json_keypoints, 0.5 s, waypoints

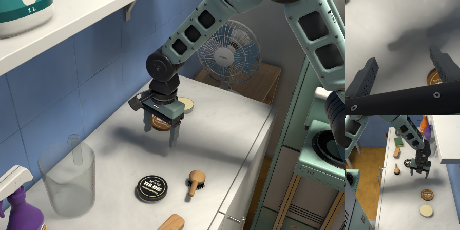R 330 -561 59, 4 0 -100, -22 -98 -1, 80. Camera 1009 -213 725, -71 -33 -61, -46 88 6
{"arm": {"points": [325.9, -561.2, 178.5, 341.2, -512.6, 58.9, 319.0, -610.3, 58.3]}}

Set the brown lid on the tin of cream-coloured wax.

{"arm": {"points": [212.3, -606.7, 177.6, 229.6, -548.8, 57.9, 203.0, -665.6, 57.5]}}
